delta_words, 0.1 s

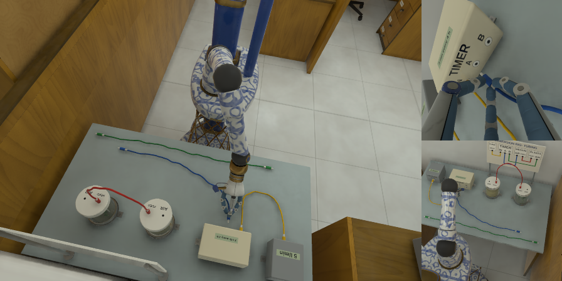R 152 1052 292, -11 73 -68, 11 69 72, 11, tips 0 -21 146, 10 3 147, -9 3 146. Base. Camera 1102, 6 85 52, 100 -7 0

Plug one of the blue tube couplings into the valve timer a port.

R left 2 down 8 near 11 cw 1 close 11t500500500i489500496m511497494 B500500500
